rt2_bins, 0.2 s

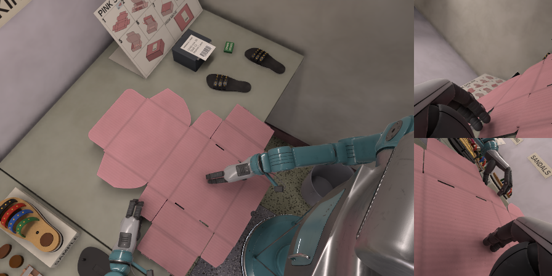R 423 -47 818, 34 0 -94, 66 71 24, 96, tips 15 -14 122, 21 106 124, 4 108 125. L 592 205 848, 31 -61 -73, -33 65 -68, 39, tips 15 -19 125, 21 -74 125, 4 -74 125. Base. Camera 318 219 1818, 22 -32 -92, -85 -53 -1

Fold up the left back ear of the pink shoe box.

0 128 128 128 128 130 128 13 128 128 128 128 128 128 129 127 128 133 109 128 128 128 128 150 128 128 128 128 128 128 128 128 128 128 128 128
